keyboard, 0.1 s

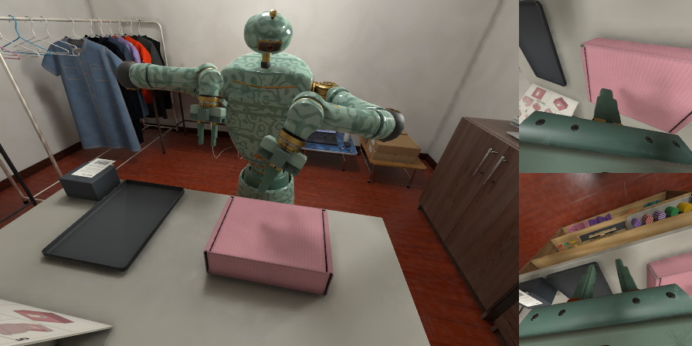R -171 357 749, -7 96 -26, 97 0 -25, 36. L 23 350 478, -43 89 -18, 87 35 -35, 0. Base. Camera 1266, 2 54 84, 100 -4 0

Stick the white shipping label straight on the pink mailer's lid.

B -19 -18 -0.7
